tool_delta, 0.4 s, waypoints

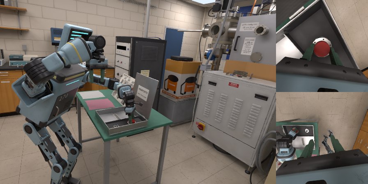R -215 221 860, 0 100 0, -71 0 -70, 56. L -1 586 1096, 17 98 -4, -26 1 -96, 50. Base. Camera 625, 2 30 95, 100 -8 0

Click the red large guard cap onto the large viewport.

R500500500 L500501502500500500490 B500500500
